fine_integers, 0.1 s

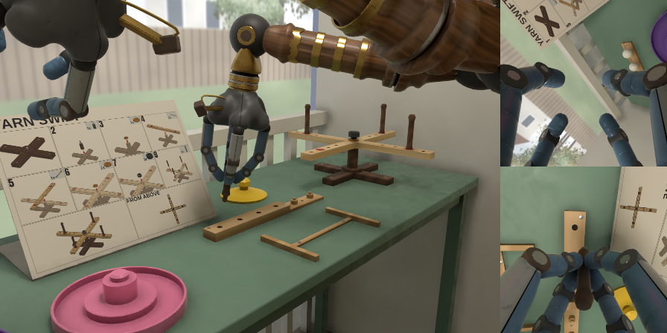R 572 -17 129, 16 7 -99, 67 -74 6, 11, tips 0 -15 178, 15 -1 179, 0 15 179, -15 0 179. L 503 422 356, 81 0 -58, -57 -14 -81, 70, tips 0 45 179, 45 0 179, 0 -45 179, -45 0 179. Base. Camera -20 666 382, 60 -76 -25, -79 -62 0
57181,-1698,12903,-29123,-11314,-2697,1071,0,-1537,17835,1522,-50,17887,20,1494,17933,-1499,-32,17871,50336,42170,35612,-17838,15446,-9219,6954,0,4459,17889,4471,1,17914,0,-4455,17883,-4455,2,17886,0,0,0

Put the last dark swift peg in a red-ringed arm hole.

57277,-6868,14009,-28752,-12347,-4719,0,0,-1213,17659,976,-22,17600,21,920,17661,-945,-6,17578,50307,42084,35656,-17833,15445,-9192,6978,0,4507,17950,4448,1,17924,0,-4493,17925,-4492,2,17927,-3,4,3
